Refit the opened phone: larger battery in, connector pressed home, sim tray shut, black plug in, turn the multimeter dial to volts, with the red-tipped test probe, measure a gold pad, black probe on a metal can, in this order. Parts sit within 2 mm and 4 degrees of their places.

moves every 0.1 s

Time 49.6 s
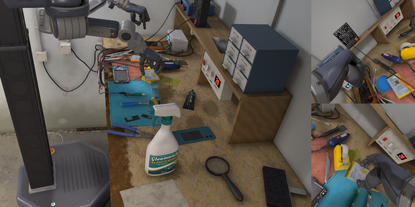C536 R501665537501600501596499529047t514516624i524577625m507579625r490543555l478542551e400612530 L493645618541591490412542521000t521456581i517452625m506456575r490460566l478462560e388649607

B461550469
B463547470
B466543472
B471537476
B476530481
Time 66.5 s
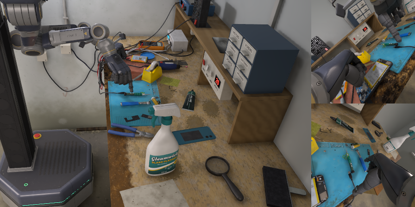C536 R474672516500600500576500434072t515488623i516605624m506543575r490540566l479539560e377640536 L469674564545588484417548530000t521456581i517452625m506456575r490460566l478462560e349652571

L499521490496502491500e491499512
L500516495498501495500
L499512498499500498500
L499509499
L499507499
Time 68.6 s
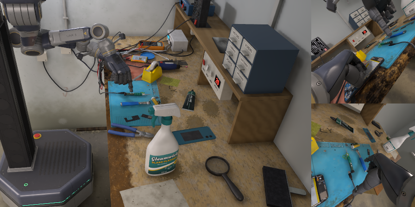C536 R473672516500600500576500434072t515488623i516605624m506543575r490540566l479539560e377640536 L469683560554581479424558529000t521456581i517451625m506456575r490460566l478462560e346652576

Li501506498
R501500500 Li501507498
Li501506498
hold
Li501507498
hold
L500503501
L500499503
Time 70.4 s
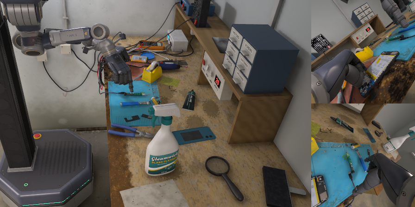C536 R474672516500600500576500434072t515488623i516605624m506543575r490540566l479539560e377640536 L473682571553582479423557529000t521456581i517453624m506456575r490460566l478462560e352654577

L498503504
L499503504i500499500
L499503503
L499504501
L499504500i500498501
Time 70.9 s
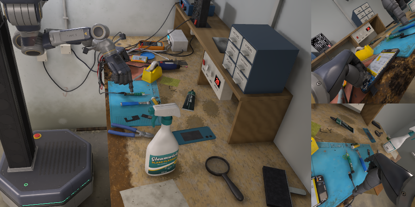C536 R474672516500600500576500434072t515488623i516605624m506543575r490540566l479539560e378640536 L473683573554582479424558529000t521456580i517453624m506456575r490460566l478462560e352654577

L499505500i499497501
hold
Li499500500
L500504500501500500500i500501500
hold
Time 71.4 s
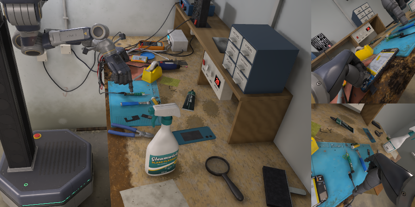C536 R474672516500600500576500434072t515488623i516605624m506543575r490540566l479539560e377640536 L472683573554582480424558530000t521456581i517450625m506456575r490460566l478462560e351654577

hold
Li500502499
hold
hold
R499500501500504500500t499513501i499492501 L500502500500496501500i500503499
R498501501500507499500t500517500i500489501 L499499499500492501500
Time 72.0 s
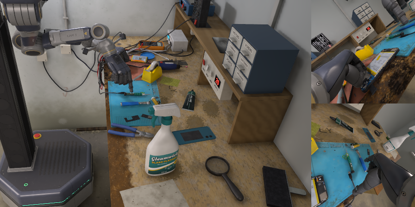C536 R474672517500600500574500433068t515490624i515603625m506543575r490540566l479539560e378640537 L473683573554582481423558528000t521456581i517451625m506456575r490460566l478462560e351654577

R497502502500511500500t500515498i500488501 L497495498500487500500i500499501
R496502503500514500500t500511493i500492499 L495491498500484500500i500501500
R496502503500515500500t501512485i500491490 L486489499500486500500i500503499
R496503502500516500500t501510485i500489484 L476490501500491499500i500502499
R496503503500516500500t501511489i501489483 L466494502500496499500
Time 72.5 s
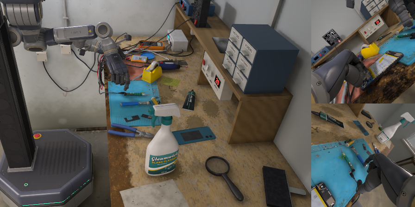C536 R472673518500600500555500416034t516515611i515583617m506543575r490540566l479539560e380637541 L467679573557582493419557510000t521456581i517453624m506456575r490460566l478462560e341647568

R496502503500515500500t501514495i501490490e507491510 L460498503
R496502503500515500500t501513499i501489497e507491510 L461502502i500500501
R496503503500515500500t501508500i502488500e508492508 L467506502i500501500
R496503503500515500500i501493500e509493507 L478511501i500500501
R497503503500515500500t500502500i501495500e509493507 L490515500
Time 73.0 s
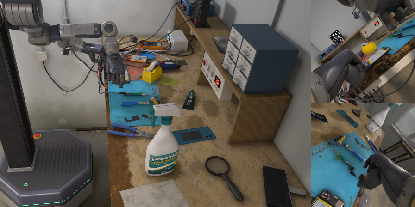C536 R470675520500600500528499404011t518529607i518566608m506543575r490540566l479539560e384632545 L449681574558581494419558509000t521456581i517453624m506456575r490460566l478462560e324637592

R498503502500512500500t499495499i500496499m500500499 L499512499
R498502500500508500500t500506496i502487494m500500497r500500498l500500498 L505506499
R498500499501504500500t500501500i500499500m499500500r499500500l501500500 L508503499
Rt501510497i501492497m500500499r500500499l500500499 L508500500
R499500500t500499502i499506503m500500502r500500501l500500501 L508499500
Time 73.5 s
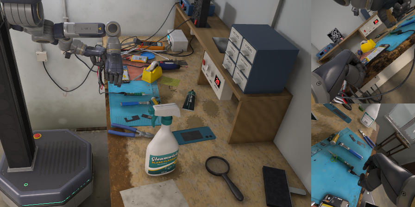C536 R469676520500600500515500401004t517532605i518559606m506543573r490540565l479539559e386631547 L451685575557582494419558509000t521456581i518453624m506456575r490460566l478462560e327640595

R500500500500500500500t500498501 L508500500e503504471
L506500500i499498501e503503474
R499500499 L505499500e503502484
L503499500e503502492
L502499500e502502496
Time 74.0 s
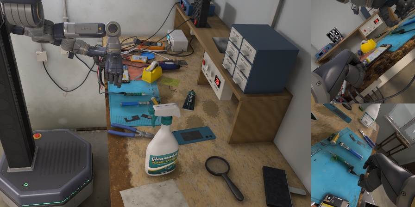C536 R469676521500600500515500401008t517531606i518563607m506543574r490540566l479539559e386631547 L455685575557582494419558509000t521456581i517453624m506456575r490460566l478462560e329642584

Le501501498
Li500498501e500500499
Le500500500
Li500499500e500500500
Le500500500
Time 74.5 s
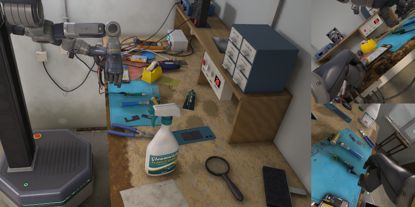C536 R469676521500600500515500401008t517531606i518563608m506543574r490540566l479539559e386631547 L455685575557582494419558509000t521456581i517452625m506456575r490460566l478462560e329642583

Le500500500
Le500500500
Li500498501e500500500
Le500500500
R499500499 Le500500500
Le500500500
Le500500500
R499499499 Le500500500
Le500500500
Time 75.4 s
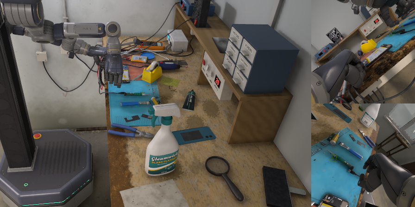C536 R469676520500600500515500401008t517531606i518563608m506543574r490540566l479539559e386631547 L455685575557582494419558509000t521456581i518452625m506456575r490460566l478462560e329642583

Le500500500
Le500500500
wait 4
R500505499 L498497499
R500511499 L497494499
R500517499 L499488499
R500520498 L504484498501501500500
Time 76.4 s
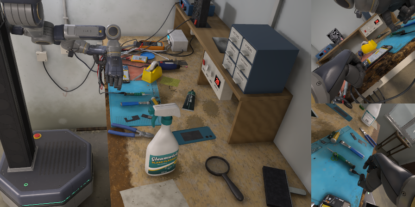C536 R469679521500600500515500401008t517531606i518563608m506543574r490540566l479539559e386633546 L455683575557582494419558509000t521456581i518452625m506456575r490460566l478462560e329641579

R500519498 L509486495501506501500
R501515499 L513491492501511502500
R501511500 L515496491501514503500
R500508500 L515498491501517503500
R500505500 L515499490501518503500
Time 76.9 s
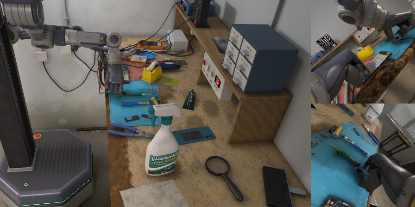C536 R470688520500600500515500401008t517531606i518563608m506543574r490540566l479539559e387635544 L462678571552584484420554527000t521456581i518452625m506456575r490460566l478462560e340648574

R499503500 L515500489501517503500
L512499491500513503500
R499501499 L508499494500510502500
L504499496
hold
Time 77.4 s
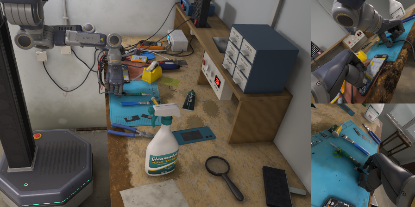C536 R470689520500600500515500401008t517531606i518563607m506543574r490540566l479539559e387636543 L467678567543586474426550545000t521456581i518452625m506456575r490460566l478462560e352655581

Ri499500501 L499499499500500500500
hold
Rt500499501
R499501500
Ri499501502
Rt500504500i500497501
Rt500505500i500496501
R499502500i500495500
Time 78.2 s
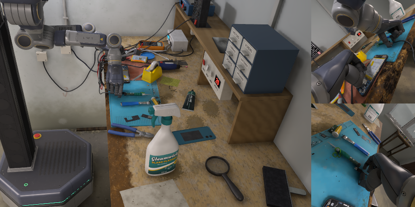C536 R470688520500600499515499401004t517534607i518562608m506543574r490540566l479539559e387636543 L467678567543586474426550544000t521456581i518452625m506456575r490460566l478462560e352655581

Ri501495500
Rt500502500i501495500
R499501502i500495500
Rt500497500i500495500
Rt500496500i500495500
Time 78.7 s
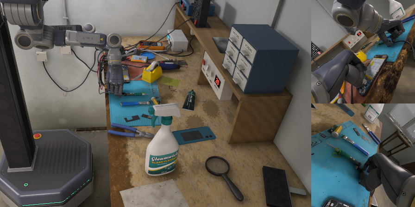C536 R470688520500600499515499401001t517535607i518557608m506543574r490540566l479539559e387636543 L467678567543586474426550544000t521456581i518452625m506456575r490460566l478462560e352655581

R499502501i500495500
Ri500495500
Rt500501500i500499500
Rt501504498i501497498m500500499r500500499l500500499
R499501502t501506497i501495497m500500497r500500497l501500497
Rt501505498
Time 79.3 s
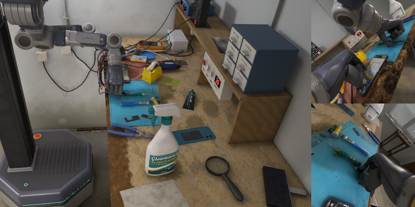C536 R470689520500600500515500401000t518535606i519555607m506543573r490540565l479539558e387636543 L467678567543586474426550544000t521456581i518452625m506456575r490460566l478462560e352656581

R499501501m500500497r500500497
Rt500501500i500498500m500500497r500500497l501500498
R499501500t500502500m500500497l500500498
Rm500500497r500500497l500500498
R499502500t500503499i501497499m500500497r500500497l500500498
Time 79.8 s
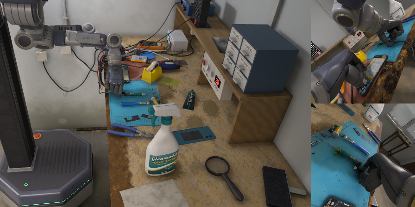C536 R470689520500600500515500401000t518536605i519553607m507543569r490540561l479539555e387636543 L467678567543586474426550544000t521456581i518452625m506456575r490460566l478462560e352655581

Rm500500497l500501498
Rt500504499m500500497r500501498l500501498
Ri500496499m500500497
Rt500503499m500501498r499501498l500501499
Rt500505498i500495498r499501499
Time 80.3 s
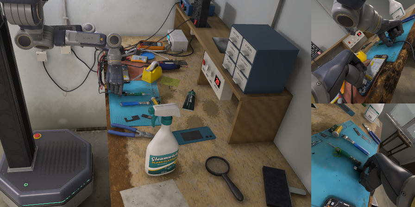C536 R470689520501600500515500401000t517537606i519553607m507544564r490541558l479540552e387636543 L467678567543586474426550544000t521456581i518452625m506456575r490460566l478462560e352655581

Rt501509495i502491495m500501500r499502499
Rt502512494i503488493l500501500
Rt502513493l500501499
Rm500500499
hold
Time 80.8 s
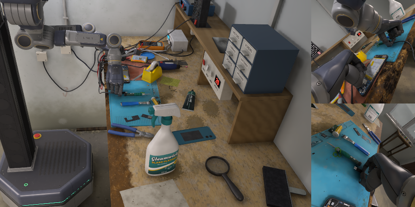C536 R470689520501600500515500401000t517537605i519552607m507545564r490543557l478542551e387636543 L467678567543586474426550544000t521456581i518452625m506456575r490460566l478462560e352655581

Rr500500499
hold
hold
hold
hold
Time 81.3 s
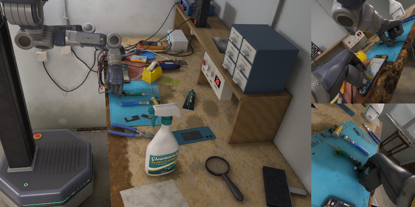C536 R470689520501600500515500401000t517537606i519552607m507545563r490543556l478542551e387636543 L467678567543586474426550544000t521456581i518452625m506456575r490460566l478462560e352655581

hold
hold
hold
hold
hold
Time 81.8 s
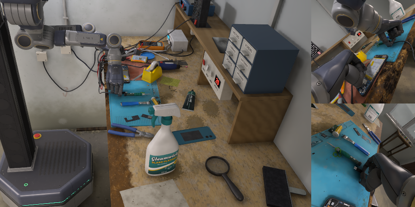C536 R470689520501600500515500401000t517537606i519552607m507545563r490543556l478542551e387636543 L467678567543586474426550544000t521456581i518452625m506456575r490460566l478462560e352655581

hold
hold
hold
hold
hold
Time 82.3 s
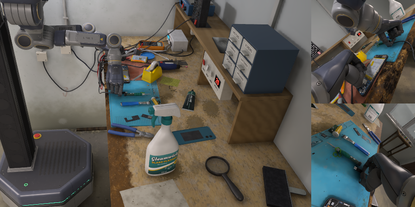C536 R470689520501600500515500401000t517537606i519552607m507545563r490543556l478542551e387636543 L467678567543586474426550544000t521456581i518452625m506456575r490460566l478462560e352655581

hold
hold
hold
hold
hold
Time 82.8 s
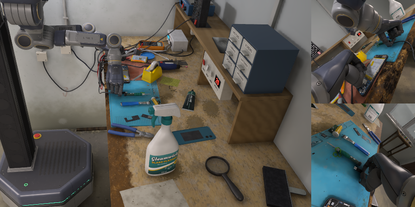C536 R470689520501600500515500401000t517537606i519552607m507545563r490543556l478542551e387636543 L467678567543586474426550544000t521456581i518452625m506456575r490460566l478462560e352655581

hold
hold
hold
hold
hold
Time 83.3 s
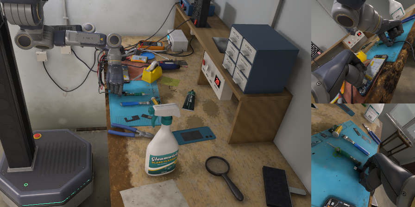C536 R470689520501600500515500401000t517537606i519552607m507545563r490543556l478542551e387636543 L467678567543586474426550544000t521456581i518452625m506456575r490460566l478462560e352655581

hold
hold
hold
R499500500
R499498500
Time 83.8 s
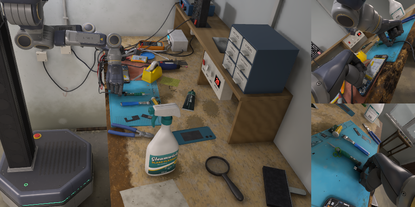C536 R470689520500600500515500401000t517537606i519552607m507545563r490543556l478542551e387636543 L467678567543586474426550544000t521456581i518452625m506456575r490460566l478462560e352655581

R499494499500499500500
R499490499500498500500
R500490499500494500500i503487491m500501500
R501493499500490500500
R502496500500486500500
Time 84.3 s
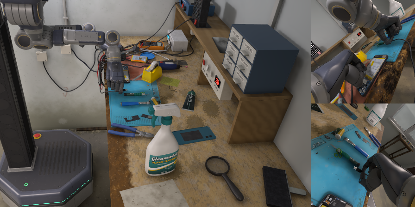C536 R470685520500600500524500403000t517537606i519552608m507545563r490543556l478542551e385636543 L467678567543586474426550544000t521456581i518452625m506456575r490460566l478462560e352655581

R502498500500483500500
R501499500500481500500
R501499500500481499500e486507489
R502498500500481499500
R502498500500481500500
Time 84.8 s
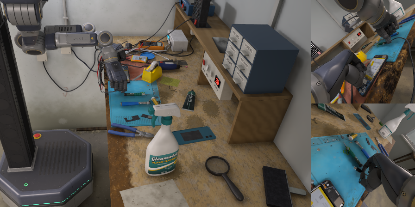C536 R472684521501600500556499417000t517537606i519552608m507545563r490543556l478542551e378640537 L467678567543586474426550544000t521456581i518452625m506456575r490460566l478462560e352655581

R501499500500482500500
R501499500501482500500 L500500499
R502499501501481500500 L501500495500502499500
R502499502500481500500 L501500490499504499500
R501500503500482500500 L502502484499506498500
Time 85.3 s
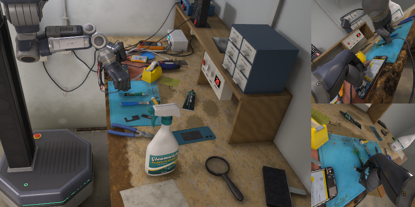C536 R473684521500600500579500439000t517537606i519552608m507545563r490543556l478542551e374645529 L468678566543586473427551546000t521456581i518452625m506456575r490460566l478462560e353656582

R501501505500482500500 L504503480498507497500
R501502506500482500500e495505490 L505503479498507497500
R500502506500481500500e494497501 L504505480498507498500
R500501505500481499500e494493508 L502507485499505498500
R501501506501481499500e497495506 L500510491
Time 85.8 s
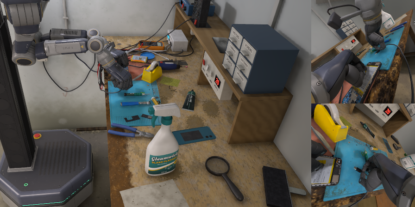C536 R474685524500600500595500470000t517537606i519552608m507545563r490543556l478542551e371646526 L471681555543583465436555553000t521456581i518452625m506456575r490460566l478462560e358658585

R501501506500482500500e501500501 L500511495
R501501505500482500500e503503496 L499512497
R501502505500482500500e503505494 L499513499
R501504505500484500500e503504496 L499517499i499500500
R501506505500488500500e502502499 L500519498
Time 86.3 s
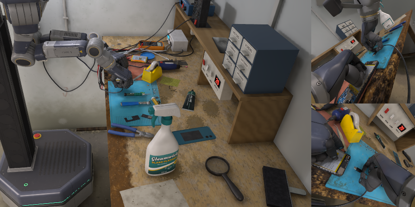C536 R474685528500600500600500504000t517537606i519552608m507545563r490543556l478542551e372647525 L471684554545582464437557553000t521456581i517450625m506456575r490460566l478462560e357658585

R502507504500492500500e501500502 L501520498i500503499
R502506502e501498505
R502505501e500496507 L502520498i501505498
Re500496505 Li501506498
hold
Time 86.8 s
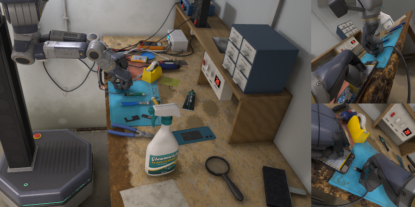C536 R474688530501600500599499513000t517537606i519552608m507545563r490543556l478542551e372645527 L470684554546581463438559552000t521456581i517448626m506456575r490460566l478462560e357658585

R502501499 L502520498502500503500i501507498
Li501508497
Li501507498
Li501509497
Li501507498
R503501499 Li502510497
